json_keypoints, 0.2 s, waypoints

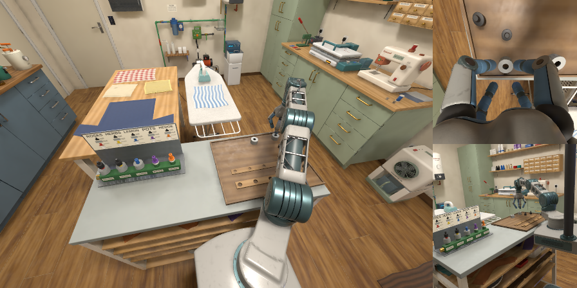R 640 -378 95, 0 0 -100, 73 69 0, 54, tips 0 -37 158, 36 0 157, 0 36 157, -36 0 157. Base. Head -13 46. Camera 19 145 704, 68 -16 -72, -23 -97 0
{"arm": {"points": [640.6, -378.3, 214.8, 613.2, -403.7, 94.9, 667.1, -352.9, 94.7], "thumb": [0.0, -36.7, 157.8], "index": [36.4, 0.0, 157.4], "middle": [0.0, 36.3, 157.4], "ring": [-36.1, 0.0, 157.3]}, "base": [0.0, 0.0, 0.000], "head": [-0.228, 0.799]}

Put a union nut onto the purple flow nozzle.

{"arm": {"points": [641.5, -377.0, 198.1, 614.1, -402.4, 78.3, 668.0, -351.6, 78.0], "thumb": [0.0, -36.9, 157.7], "index": [36.5, 0.0, 157.3], "middle": [0.0, 36.4, 157.3], "ring": [-36.2, 0.0, 157.3]}}
